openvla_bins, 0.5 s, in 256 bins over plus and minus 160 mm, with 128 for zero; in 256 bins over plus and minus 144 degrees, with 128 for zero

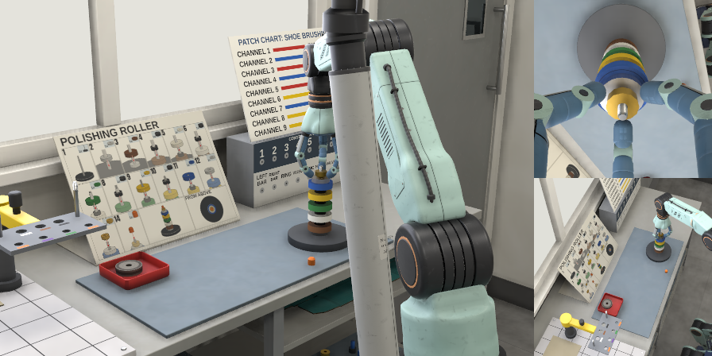R 123 -18 1679, 1 96 28, -18 28 -94, 34, tips 0 -25 147, 22 12 147, -22 13 147. Base. Camera 1457, 0 -96 -29

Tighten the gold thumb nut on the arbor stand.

128 128 128 128 127 128 43 128 133 128 125 127 128 132 126 128 128 128 128
